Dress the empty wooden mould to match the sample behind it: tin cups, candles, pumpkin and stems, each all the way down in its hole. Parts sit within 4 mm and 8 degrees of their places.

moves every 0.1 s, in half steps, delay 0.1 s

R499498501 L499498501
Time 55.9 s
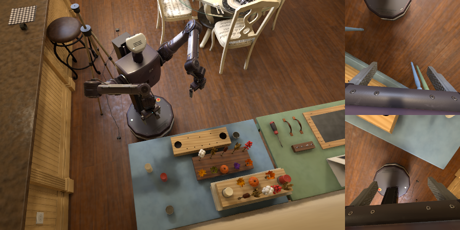C563 R458814399500600500426500433110e382739409 L536820454500600500574500567110e529742529

R499496501 L499496501
R499492501e504492499 L499492501e501492496
R499484501e504484499 L499484501e501484496
R499476501e504476499 L499476501e501478496
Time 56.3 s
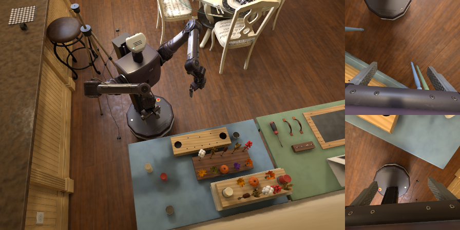C563 R458813399500600500426500433110e382738409 L537818454500600500574500567110e529741529

R499470501e504470499 L497470503e501470496
R499462501e504462499 L499462501e501462496
R497456503e504458499 L499456501e500458494
R497450503e504456501 L499450501e499456496
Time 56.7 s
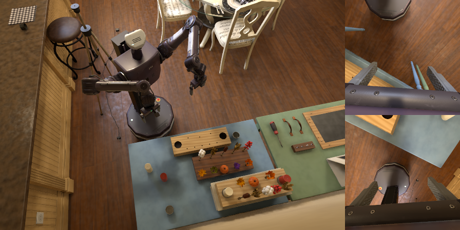C563 R458803399500600500425500433110e382730410 L537808454500600500574500567110e529733529

R499448501e506456503 L499446501e496456496
R499454501e506458500 L499452501e499458496
R499456501e506458500 L499456501e500458494
R499458501e504458499 L499458501e501460496
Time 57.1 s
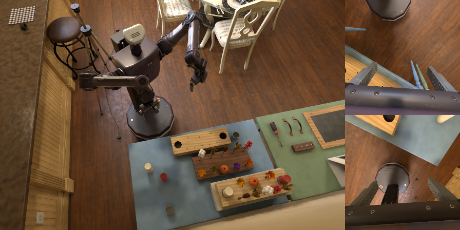C563 R458794399500600500426500433110e382720410 L537799454500600500574500567110e528723529

R499458501e504458499 L497458503e500460497
R499458504e504460499 L497458503e500460497
R499460504e504460499 L499460501e500460494
R499458501e504460499 L499458501e500460494
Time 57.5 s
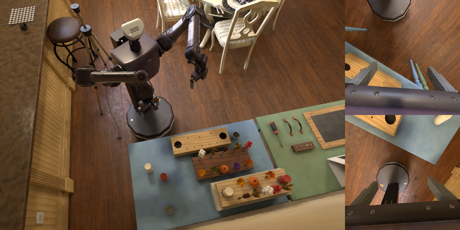C563 R458785399500600500425500433110e382711410 L536790454500600500574500567110e528714529

R499460501e504460499 L499460501e501460496
R499462501e504460499 L499460501e501460496
R499458501e504460499 L500458503e501460496
R499458501e504460499 L497458503e501460496
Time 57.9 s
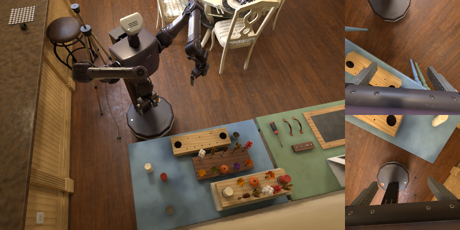C563 R458776399500600500426500433110e382702410 L537781454500600500574500567110e528705529

R497460503e504460499 L497460503e501460496
R497458503e504458499 L499458501e500460494
R499458501e504458499 L499458501e500460494
R499456501e506458500 L499458501e500458494
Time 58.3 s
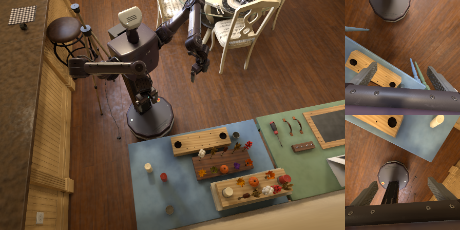C563 R458765399500600500426500433110e382693410 L536771454500600500574500567110e528696529

R499460501e504460499 L499460501e500460494
R499458501e504460499 L499458501e500460494
R497460503e504460499 L497460503e501460496
R497460503e504460499 L497460503e501460496
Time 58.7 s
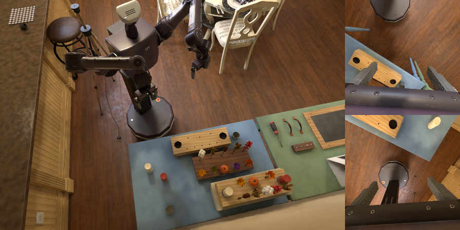C563 R458758399500600500426500433110e382684410 L537763454500600500574500567110e528687529

R499460501e504460499 L499458501e500460494
R499460501e506460500 L499458501e500460494
R499458501e506460500 L499458501e500460494
R499460504e504460499 L497460503e501462496
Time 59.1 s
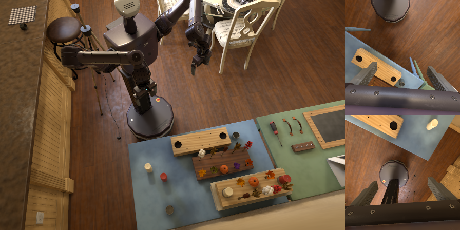C563 R458748399500600500425500433110e382675410 L537753453500600500574500567110e528678529

R499458504e504460499 L497460503e501460496
R497458503e504460499 L499460504e500460494
R499460501e506460497 L499460501e500460494
R499460501e506460497 L499460501e500460494
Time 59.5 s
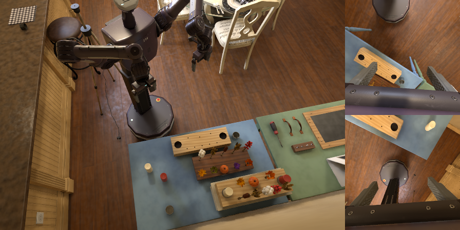C563 R458740399500600500426500433110e382666410 L536745454500600500574500567110e528669529

R499462501e506460497 L499462501e503462494
R499470501e504462496 L497468503e506464494
R497478503e504470496 L497476503e503472494
R497484503e506482497 L499484501e500482494
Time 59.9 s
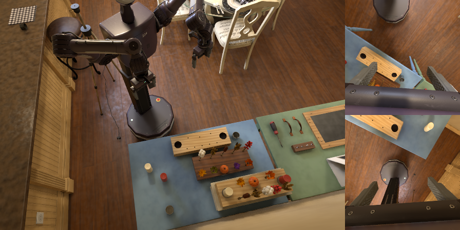C563 R458733399500600500426500433110e382658409 L536738454500600500574500567110e529661529

hold
R499496501
hold
hold
hold
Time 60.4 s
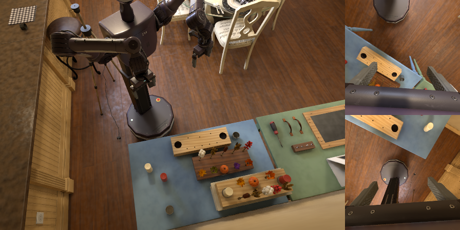C563 R458732399500600500426500433110e382657409 L537738454500600500574500567110e529660529

B501501497
B505502490
B509503480
B514504471
B518506463
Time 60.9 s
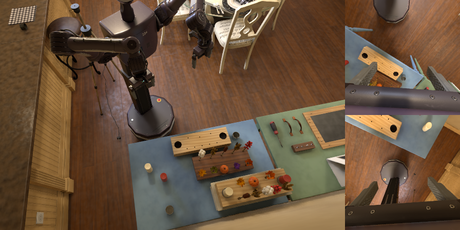C563 R455732397500600500423500437110e380657410 L537738448500600500577500564110e533660521

B522507455
B525508447
B528509440
B531510434
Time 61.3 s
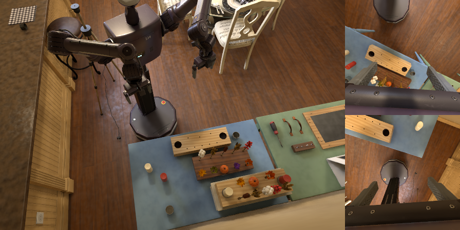C563 R447732386500600500413500451110e375657412 L536738422500600500587500549110e544660498

B534510430
B536510426
B537510423
B537511421
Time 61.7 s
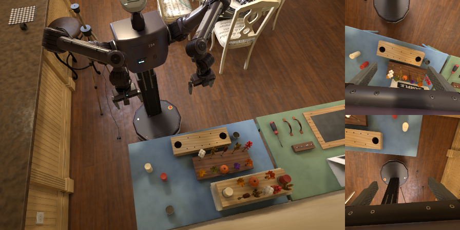C563 R435732376500600500405500469110e369657417 L530738395500600500595500531110e553660462

B538511420
B538511420
B537511422
B536511425
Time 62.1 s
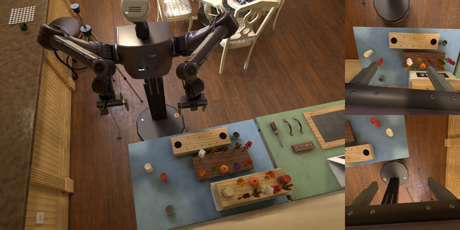C563 R416732367500600500400500496110e363657423 L511738359500600500600500504110e553660422

B535510428
B532509433
B529509438
B526508444
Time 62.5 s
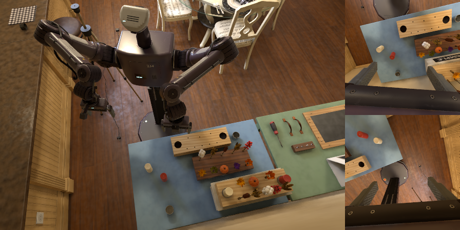C563 R401732363500600500401500515110e360657430 L494738337500600501599500486110e545660389

B522507452
B519506460
B515505469
B511504477
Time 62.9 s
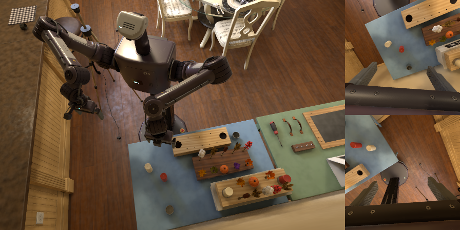C563 R389732363500600500404500529110e359657434 L476738324500600500596500471110e537660370

B506503486
hold
hold
hold
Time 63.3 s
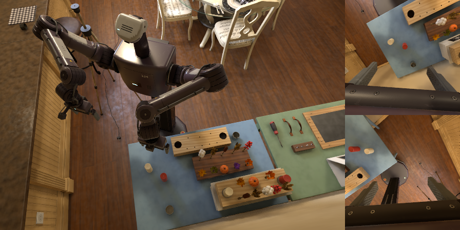C563 R387732363500600500405500532110e359657435 L474738322500600500595500469110e536660366

hold
hold
hold
hold
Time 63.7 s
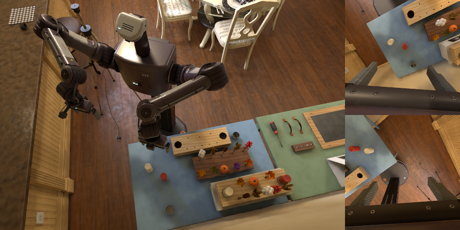C563 R387732363500600500405500532110e359657434 L474738322500600500595500469110e535660366

L500500503500504500500
L497502503499508501500
L494506500500514503500
R501498504 L490510496500518503500e494512483
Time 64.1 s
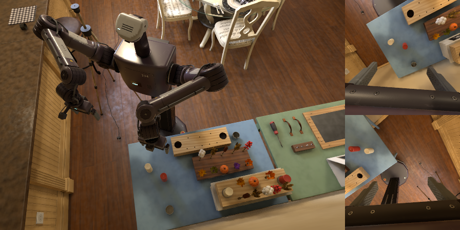C563 R387732363500600500405500532110e359657435 L473739321499600500593501463110e535661366

L486514491499524504500e496516479
L482518490497530506500e496516479
L479520490497534506500e495518477
L477522488496538507500e495522474
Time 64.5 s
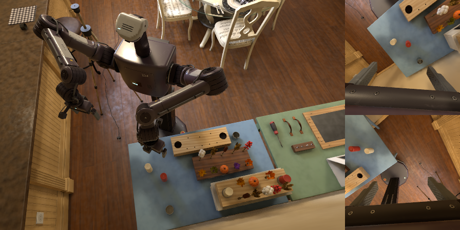C563 R387732363500600500405500532110e359657435 L469742319496600500584503446110e535664361

L475524488494542508500e496524473
L472526488494546508500e497528472
L470530487493550510500e496532470
L469532483491552511500e497534469
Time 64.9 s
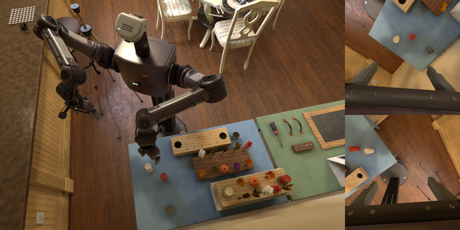C563 R387732363500600500405500532110e359657435 L463748316490599498561505421110e535670356

L465534481490554513500e497536469
L465536481487556513500e497540469
L465536481484558513500e499544470
L465536481483558514500e500548472
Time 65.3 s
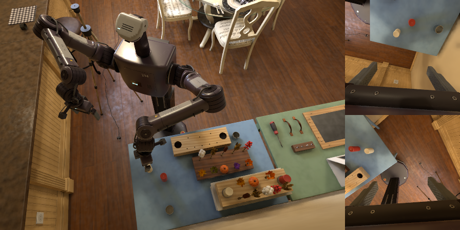C563 R387732363500600500405500532110e359657435 L454757311479598497517500401110e535679349

L466538480481558513500e499550473
L468538478479558513500e500552475
L469540477476556513500e503554477
L472540474473554512500e504556479
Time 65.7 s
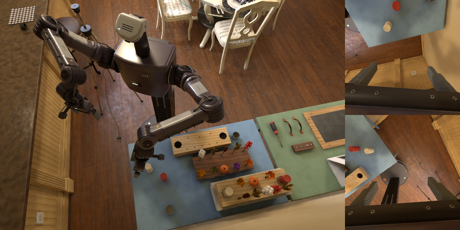C563 R387732363500600500405500532110e359657435 L447766305467594494473485405110e536690344

L476542473472554511500e504556482
L480542472467552510500e506556486
L483542472466550508500e506558489
L490542470466546505500e509560492
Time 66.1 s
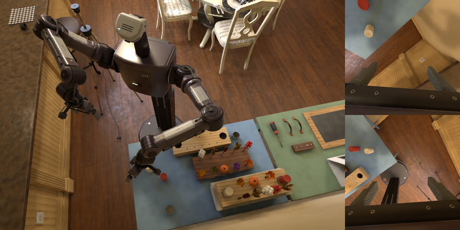C563 R387732363500600500405500532110e359657435 L442776299457589488441462429110e538702341

L497544469463542502500e506558494
L503544469463540500500e506554497
L507544468463538497500e511552500
Re501502493 L514546466463536494500e510552504
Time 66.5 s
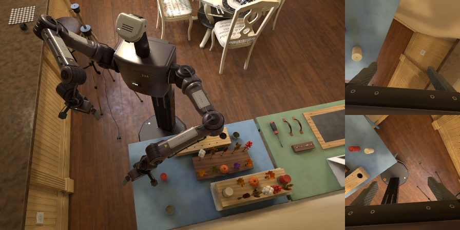C563 R387732363500600500405500532110e359657435 L442786291452585479424447463110e541714341

L520548469465534490500e508552506
L527546471466530488500e510548507
L531548472466528486500e513546510
L537548475468526484500e510544510
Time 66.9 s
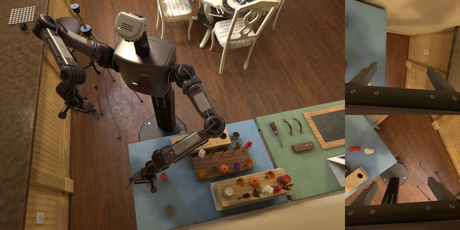C563 R387732363500600500405500532110e359658435 L447797284453582469414449497110e544725343

L540544475470524481500e513536513
L541546479472524480500e510538513
L544544482475522480500e511536514
L544542485479518479500e511530514
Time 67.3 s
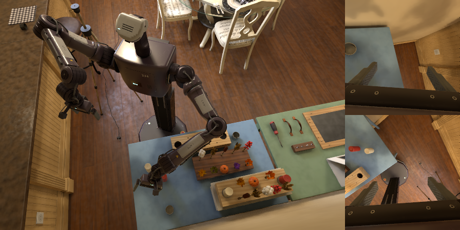C563 R387732363500600500405500532110e359658435 L457808278458581459409464522110e548733346

L544538488480516477500e506526511
L544534491482516479500e507526513
L541532493485514481500e506524511
L537528495487512481500e504520510
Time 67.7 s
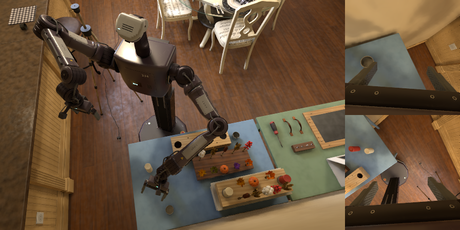C563 R387732363500600500405500532110e359657435 L466816275466581453409483537110e550738349

L534524497489510483500e501516507
L531520497492508486500e503510506
L525518500494508489500e500514506
L520512500496506490500
